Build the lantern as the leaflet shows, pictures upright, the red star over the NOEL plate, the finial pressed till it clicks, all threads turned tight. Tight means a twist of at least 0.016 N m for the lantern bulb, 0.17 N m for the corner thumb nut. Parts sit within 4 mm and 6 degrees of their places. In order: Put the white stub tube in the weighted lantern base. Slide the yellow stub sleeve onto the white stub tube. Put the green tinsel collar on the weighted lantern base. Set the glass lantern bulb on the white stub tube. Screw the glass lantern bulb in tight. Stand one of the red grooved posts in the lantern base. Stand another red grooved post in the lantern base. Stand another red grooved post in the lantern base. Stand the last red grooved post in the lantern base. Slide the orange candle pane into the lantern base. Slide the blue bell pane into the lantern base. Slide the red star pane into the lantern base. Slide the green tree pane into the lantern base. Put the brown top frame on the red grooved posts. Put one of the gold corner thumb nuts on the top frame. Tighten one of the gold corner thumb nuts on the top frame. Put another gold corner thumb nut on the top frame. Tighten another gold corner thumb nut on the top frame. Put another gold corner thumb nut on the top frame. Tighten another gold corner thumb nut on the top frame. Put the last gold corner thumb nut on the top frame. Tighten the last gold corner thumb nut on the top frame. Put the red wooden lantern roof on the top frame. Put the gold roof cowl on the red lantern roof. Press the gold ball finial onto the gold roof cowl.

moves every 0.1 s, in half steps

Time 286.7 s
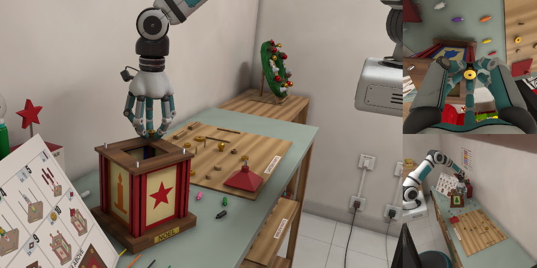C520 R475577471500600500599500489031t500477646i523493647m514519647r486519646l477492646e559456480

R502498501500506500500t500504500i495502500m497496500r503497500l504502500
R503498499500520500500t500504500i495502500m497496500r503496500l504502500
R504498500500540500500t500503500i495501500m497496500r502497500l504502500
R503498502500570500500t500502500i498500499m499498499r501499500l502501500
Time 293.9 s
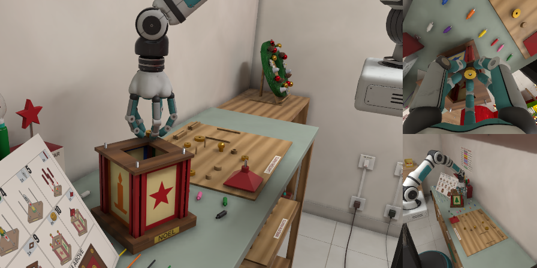C520 R475577471501600500589500454036t500474647i525492647m515521646r485521647l475492647e559456480

R504498500499418502500
R503498499499460502500
hold
hold
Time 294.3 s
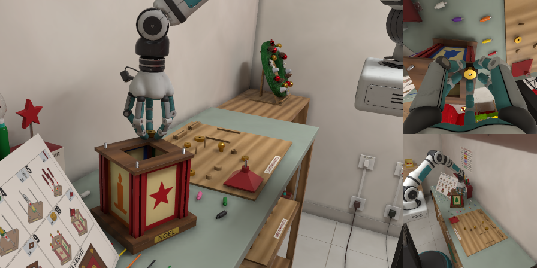C520 R475578471500600500599500490036t500474647i525492647m515521646r485521647l475492647e559456480

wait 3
R503498502
hold
R503498502
hold
hold
Rt500504500i496501500m498497500r502497500l504502500
Rt500505500i495502500m497496500r503496500l505502500
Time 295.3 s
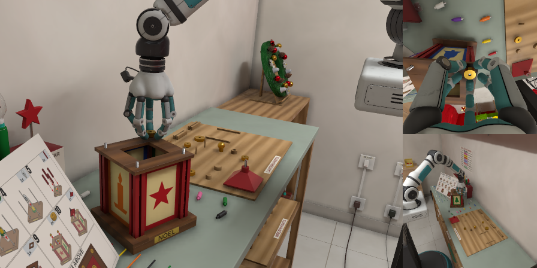C520 R476578471500600500599500489033t500476647i523492647m514520647r485520647l477492647e559456480

R503498502500502500500t500505500i495502500r503496500l505502500
R503498502500506500500t500505500i495502500m497496500r503496500l505502500
R502498501500520500500t500505500i495501500m497496500r503496500l505502500
R502498501500540500500t500503499i495501498m498496498r503496498l505502498
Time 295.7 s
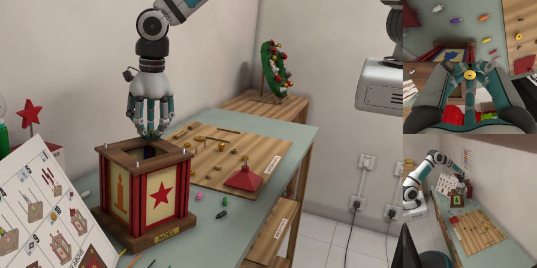C520 R475578471500600500598500479022t500481647i518494647m511516647r489516647l481495647e559456480

R504498500500570500500t500507496i490503494m494492494r506492494l511503494
R504500500500594500500t500509494i486505491m492489492r508489492l514503491
R503498502500606500500t500510494i486506491m491489492r507488492l515503491
R503496502500608500500t500512493i482507489m489486490r509485490l518505489
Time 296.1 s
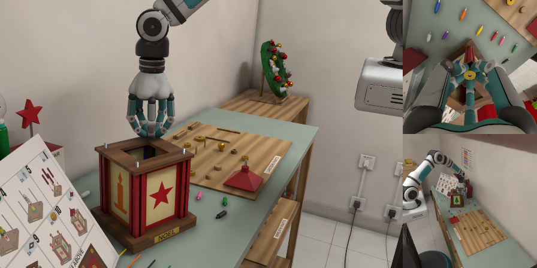C520 R475578471500600500562500421019t500483646i517494646m510514645r490515645l483494646e559456480

R504496500500608500500t500514492i481508487m488484488r511483488l520506487
R504496500500608500500
R502496501500608500500
R502496501500608500500i481508488
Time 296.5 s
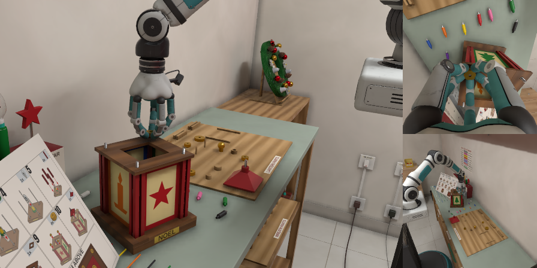C520 R475578471500600500487500401019t500483645i516494645m510514645r490514645l483494646e559456480

R502496501500608500500
R502496501500608500500
R503496502500606500500
R503496502500606500500
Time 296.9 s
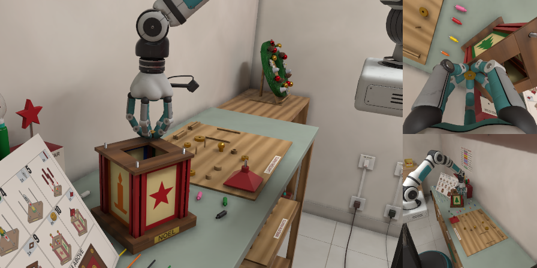C520 R476578471500600500420500440019t500483645i516494645m510514645r490514645l483494646e559456480

R503496502500608500500
R503496502500608500500
R503496502500608500500
R503496502500608500500i481509487r510483488
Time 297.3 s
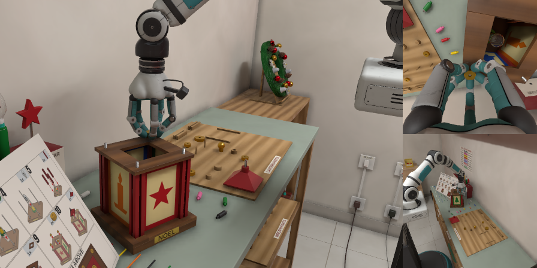C520 R475578471500600500401500515019t500483645i516494645m510514645r490514645l483494646e559456480

R503496502500608500500
R503496502500608500500
R503496502500608500500
R503496502500608500500
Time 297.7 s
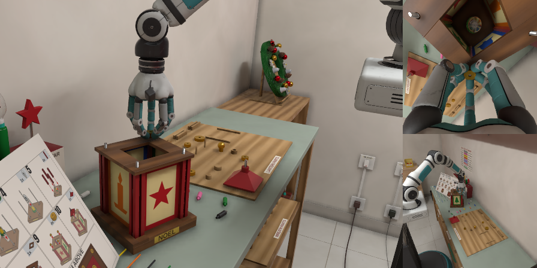C520 R475578471501600500434500575019t500483645i516494645m510514645r490514645l483494646e559457480

R503496502500608500500
R504496500500608500500
R504496500500608500500
R503496502502606501500
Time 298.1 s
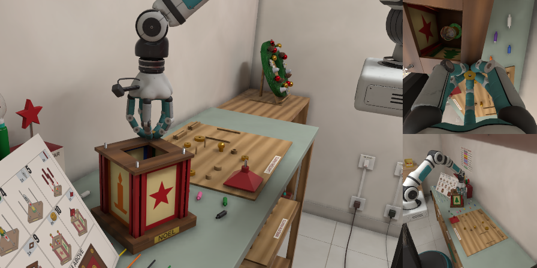C520 R475578471501600500518500598019t500483645i516494645m510514645r490514645l483494646e559457480

R503496502502606501500
R504496500500608500500
R503496502500608500500
R503496502500608500500i481510488m489483488r509483489l519508488
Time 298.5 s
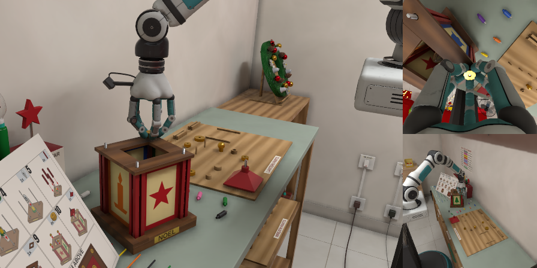C520 R475578471501600500582500557019t500483645i516494645m510514645r490514645l483494646e559456480

R504496500500588500500
R504496500500546500500
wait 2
Rt500511494i484507490m492486491r508486491l516506490
Rt500504498i494503497m497495497r503495497l507502497
Rt500499500i501500500m500501500r500501500l499500500
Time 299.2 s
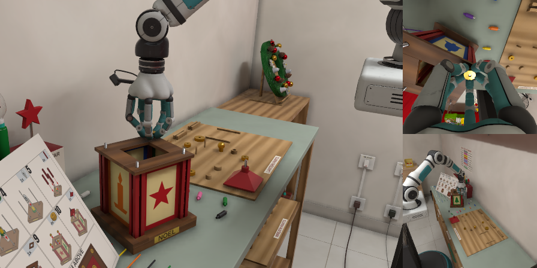C520 R475578471500600500596500529019t500482646i517495646m510514645r489514645l483495646e559456480

R504494500500498500500
R503492502500492500500m500501500r499500500
R502492501500482500500t500500499i500500499r499500499l500500499
R502494501499448502500t500498499i502500499m502502499r498502499l498499499
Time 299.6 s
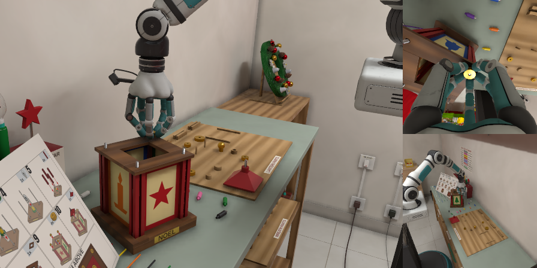C520 R476578471501600500594499535023t500480646i519494646m511516646r488515646l481494646e559456480

R503496499499412502500t500495500i506498500m504504500r497505500l495498500
R503496502500394500500t500493500m505505500r497505501
R502496501500392500500t500496501m503504501l496499501
R502498501500392500500r499502501
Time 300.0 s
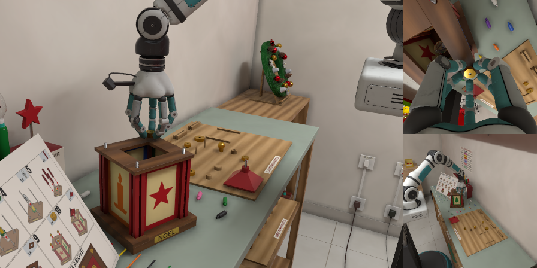C520 R475577471500600500547500588035t500474646i524493646m515521646r485520646l477492646e559456480

R503498502500392500500
R503498502500390500500
R503496502499390502500
R503496499499392502500
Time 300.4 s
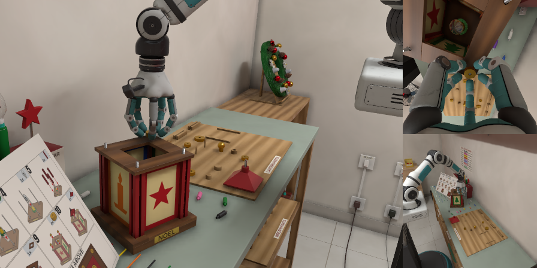C520 R476577471500600500479500598036t500474646i525493646m515521646r485521646l476492646e559456480

R502496501500392500500
R502498501500392500500
R503498502500392500500
R503498502500392500500
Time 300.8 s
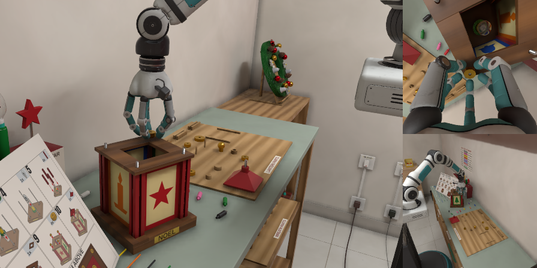C520 R476577471500600500410500544036t500474646i525492646m515521646r485521646l476492646e559456480

R502496501500390500500
R502498501500390500500
R504498500500392500500
R504498500500392500500
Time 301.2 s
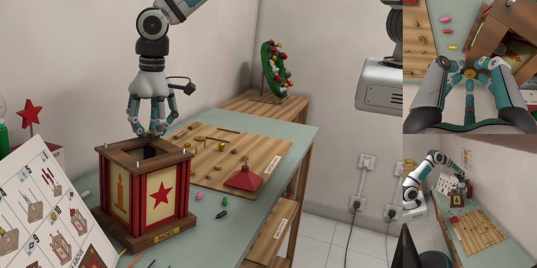C520 R476577471500600500406500466036t500474646i525492646m515521646r485521646l476492646e559456480

R502496501500392500500
R502498501500392500500
R503500502500392500500
R504500500500390500500
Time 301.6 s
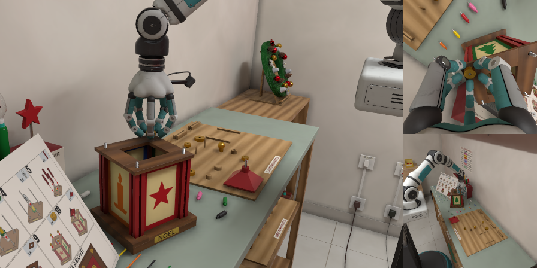C520 R475577471500600500459500409036t500474646i525492646m515521646r485521646l476492646e559456480

R504500500500390500500
R502502501499392502500
R502500501499392502500
R503498502500394500500
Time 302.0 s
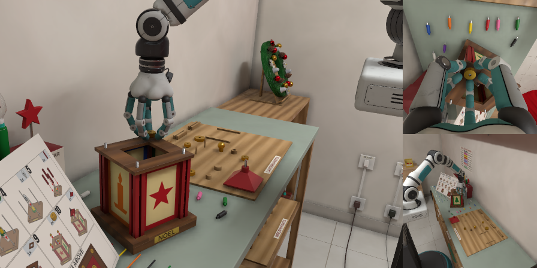C520 R475578471500600500528500404036t500474646i525492646m515521646r485521646l476492646e559456480

R504496500500428500500
R502498501500470500500
R502498501
hold
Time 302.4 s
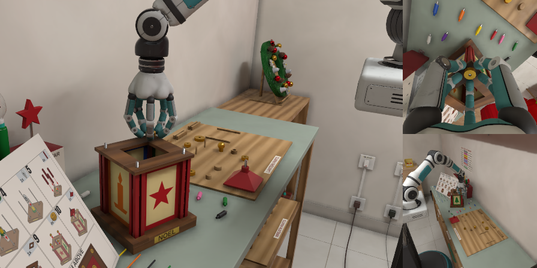C520 R475578471501600500566500425036t500474646i525492646m515521646r485521646l476492646e559457480

Rt500501500i499500500l501500500
Rt500504500i496501500m498497500r502497500l504501500
Rt500505500m496494500
Rt500505500i496501500m495492500r503496500l504501500
R503498502500504500500t500505500i495501500m498496500r503496500l505501500
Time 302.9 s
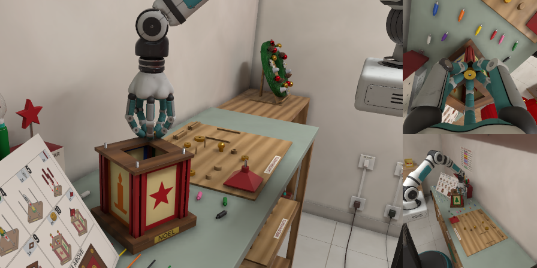C520 R475578471501600500565500424025t500480646i521494646m512516646r487518646l480493646e559456480

R503498502500518500500t500504500m498497500r503496500l504501500
R503498502500536500500i495501500m500501500r503496500l504501500
R504498500500564500500t500505497i494502496m495493496r504495496l506502496
R504500500500588500500t500510494i487505492m490487491r508488491l514505491
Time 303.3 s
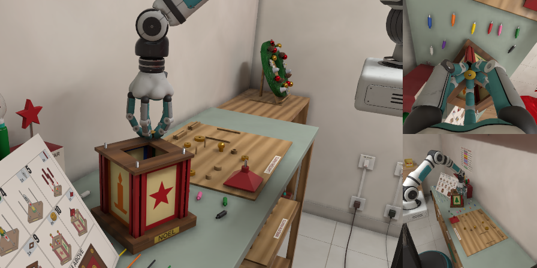C520 R476578471501600500535500406021t500482647i517494646m511514646r489515646l482494646e559456480

R504500500500600500500t500513492i483506489m487483488r510485488l518506488
R503498502500604500500t500514492i483506489r511484489l518506489
R503496502500604500500t500514492i482505489m487483488r511484489l519506488
R502496501500604500500
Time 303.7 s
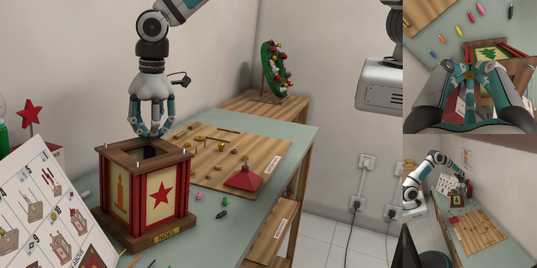C520 R476578471500600500461500408019t500483646i516495645m510514646r490515645l483494645e559456480

R502496501500604500500m488483487
R503496502500604500500
R503496502500604500500
R503496502500604500500
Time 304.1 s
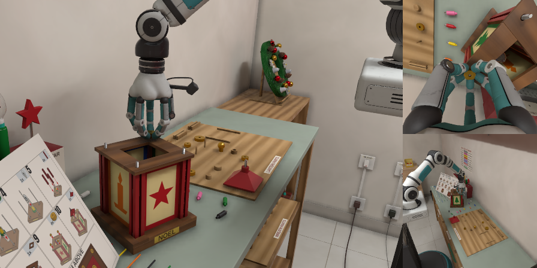C520 R475578471500600500408500462019t500483646i516495645m510513646r490515645l483494645e559456480

R503496502500604500500
R503496502500604500500
R503496502500604500500
R504496500500604500500
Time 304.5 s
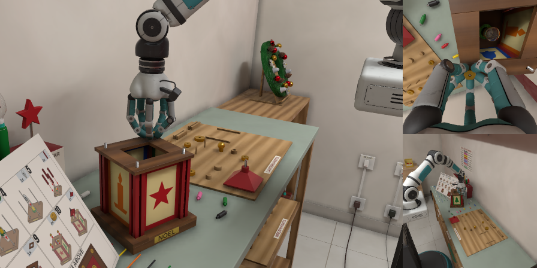C520 R475578471500600500407500537019t500483646i517495645m511513646r490515645l484494645e559456480

R504496500500604500500m487484487r509483488l518507488
R504496500500604500500
R503496502500604500500
R503496502500604500500t500514492i484509490m483486487r508482489l520501489
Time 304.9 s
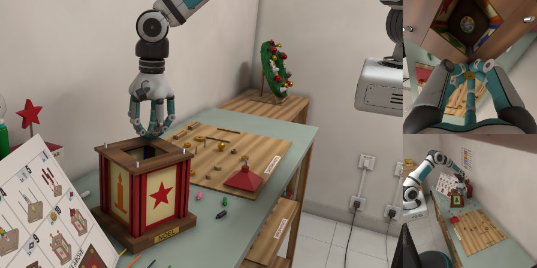C520 R475578471500600500458500591019t500483646i514491645m514510645r493516645l483499645e559456480

R503496502500606500500i486512490m481488488r505481490l520497489
R503496502500606500500i486513490m479490488l521495490
R504496500500606500500i486514489r503480489l521494489
R504496500500606500500i487515490m477491488l521493489
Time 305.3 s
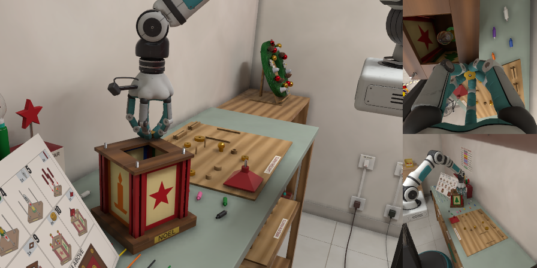C520 R475578471500600499533500594019t500483646i514490645m513511646r494516645l484495645e559456480

R503496502500602500500t500515491i488518490m478490487r500479489
R503496502500570500500i489518490r500478489l520500488
R504496500500530500500
Ri490519490r499476488l522501487
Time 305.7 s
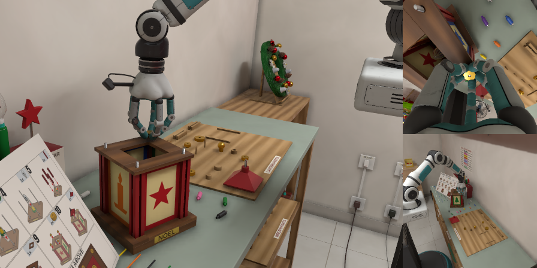C520 R475578472500600499568500573019t500483645i514491645m511512645r494517645l483493646e559456480

hold
R505496499500502500500t501512493i490512492m484489489r504481490l519502490
R505496499t500505497i495501497m493496496r502492496l508501496
Rt500500499i499497500m501500500r501501500l501500500
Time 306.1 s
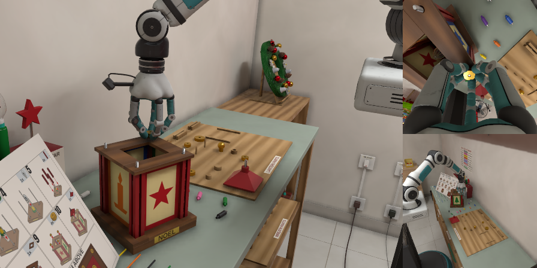C520 R475578472500600500568500573019t500482646i517496645m512512646r494517645l482494646e559456480

Rt500500499i499497500m501501500r500501500l500499500
Rt500500499i499497500r499501500l500499500
Ri499497500m499501500l499499500
Rt500499500i500497500m500502500r498501500l498499500
Rt500494500i505496499m503507499r494504500l494498499
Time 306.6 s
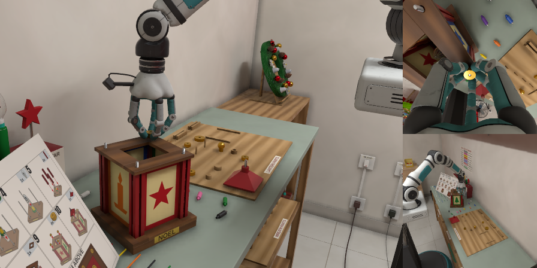C520 R475578471500600500569500573024t500480645i518493646m514514646r493519645l481493646e559456480

R504496500t500491501i509497500m504510500r492505501l493498500
R503476502t500493501r493503501
R503452507500498500500i505500501m501504501
R511452539500492500500i502501501r498500501
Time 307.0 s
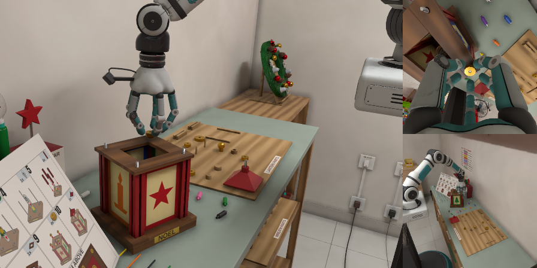C520 R476574472500600500568500573039t500472646i526490646m517523646r485522646l474491646e560454480

R521472581500482500500
R525504609500476500500r499501500
R526534616500474500500r499500500
R526552616500474500500
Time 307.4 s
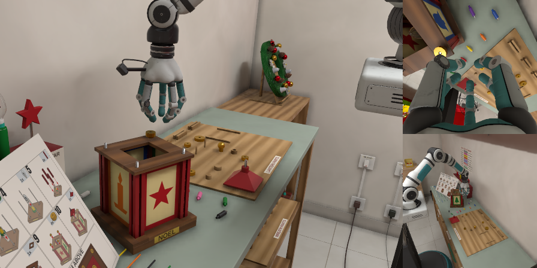C520 R480574492500600499556500583040t500472647i526491646m516522646r484523646l474491646e563450490

R527554614500474500500
R527552614502474501500
R528552615502474501500
R527550617502474501500
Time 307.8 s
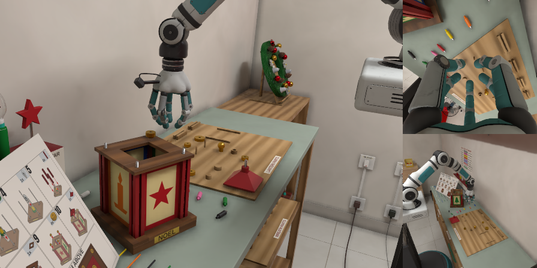C520 R485584513500600499541500591040t500472647i526491646m516522646r484522647l474491646e561455502

R527552617500474500500
R526552616500474500500
R527552614502474501500
R528550615502474501500
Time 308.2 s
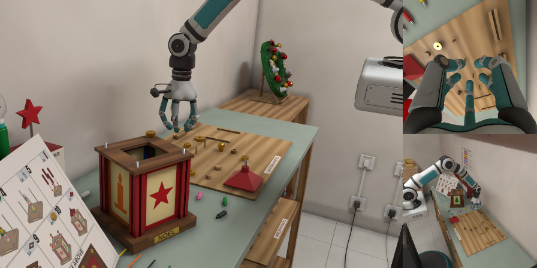C520 R491597541500600499520501598040t500472647i526491646m516522646r484522647l474491646e560463516

R527548617502474501500
R527548614502474501500
R525546606502476501500
R517544576502482501500
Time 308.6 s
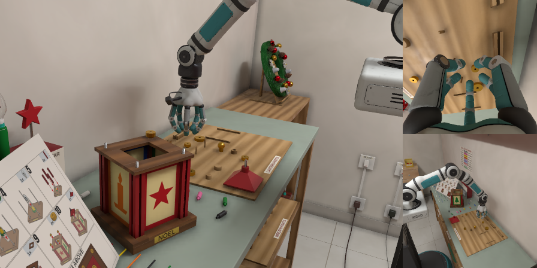C520 R497608565500600499501501600040t500472647i526491646m516522646r484522647l474491646e561474529

R511544539502490501500
R506530513
R502512501
hold
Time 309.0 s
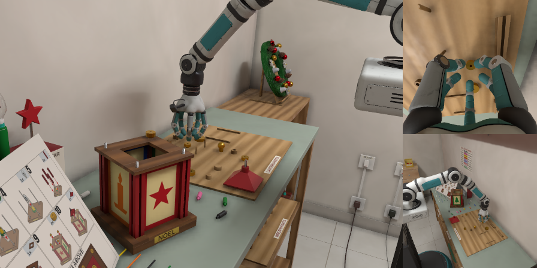C520 R498615571500600500497500600040t500472647i526491646m516522646r484522647l474491646e560481532

R501498498500500500500
R502496501
hold
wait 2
R501498498
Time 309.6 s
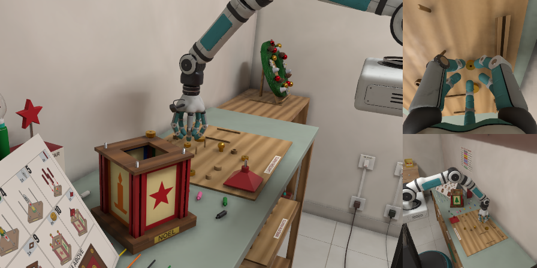C520 R498615571500600500497500600040t500472647i526491646m516522646r484522647l474491646e560481532

hold
hold
hold
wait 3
R500516500
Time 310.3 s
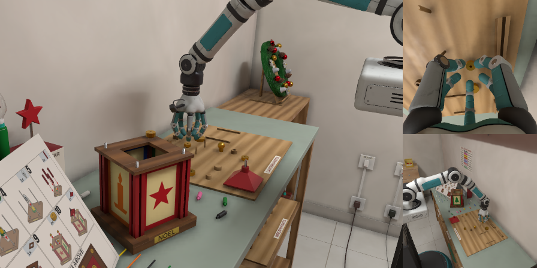C520 R498615571500600500497500600040t500472647i526491646m516522646r484522647l474491646e560481532

R500532500
R502538501
R502530501
R503518499
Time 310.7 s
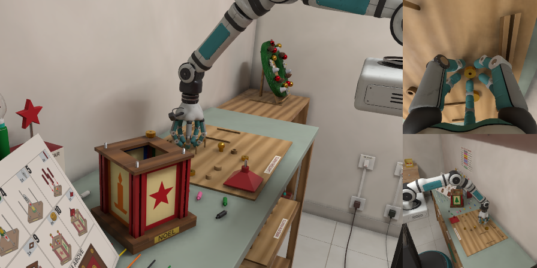C520 R498622571500600500497500600040t500472647i526491646m516522646r484522647l474491646e559487533

hold
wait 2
Rt500502500i499501500m499499500r501499500l501501500
Rt500505500i496502500m497496500r503496500l504502500
Rt500508500i492503500m495494500r505493500l507503500
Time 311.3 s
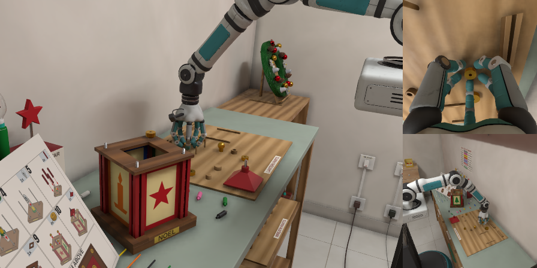C520 R498623571500600500497500600035t500475647i525492646m515520646r485521647l476492646e559487533

Rt500508500i490503500m494492500l510503500
Rt500504498i494502497m497495497r504495497l506502497
Rt500501500i499500500m500499500r501499500l501500500
Rr502497500
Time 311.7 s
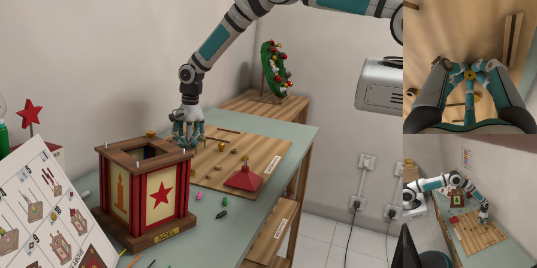C520 R498623571500600500497500600024t500480646i519494646m512516646r488516646l481494646e559487533

R502494501t500505499i493502498m496494498r503495498l507502498
R503472499t500511495i484505492m490487492r509488492l516505492
R502448492500492500500t500511494i484505491r509488491
R502432466499462502500i486505492
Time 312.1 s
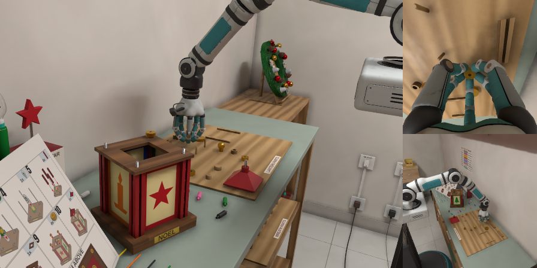C520 R498618570500600500494500600020t500482646i517494646m511514646r490514645l483495646e560483532

R503432437500430500500r508490493
R501444417500408500500i486505492m491488492r509489492l514504492
R502460408500398500500t500511493i484506490m490486490r510487490l516505490
R503464406498394499500t500513493i482507489m489484489r511485489l519505489
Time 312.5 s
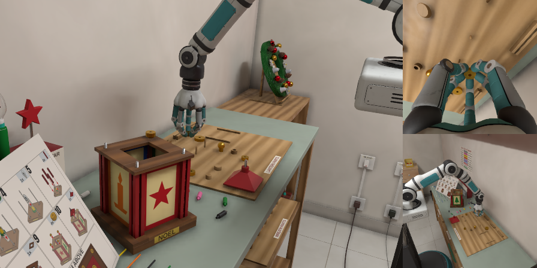C520 R498605551500600500430500571019t500482645i517494646m511514645r490514645l483495645e560468523

R503462406498394499500t500513492i481507488m488484488r511484488l519505488
R502460408500394500500
R503460406500394500500
R503460406500394500500
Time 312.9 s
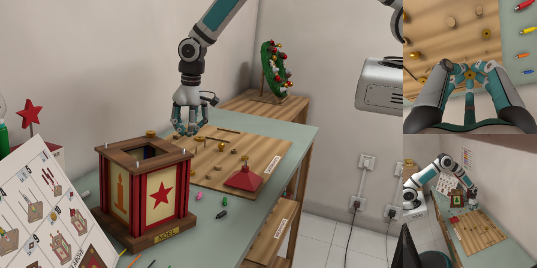C520 R497597531500600500400500500019t500482645i516494646m510514645r490513645l484495645e561458512

R503460406498394499500
R502460408498392499500
R502460408500392500500
R503460406500394500500
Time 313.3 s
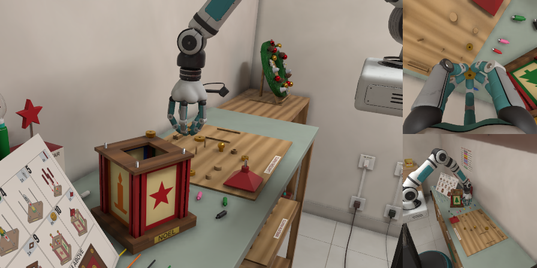C520 R497589511500600500430500429019t500482645i516494646m510514645r490513645l484495645e564451501

R503460406498394499500
R502460408498394499500
R502460408500394500500
R503458406499394502500
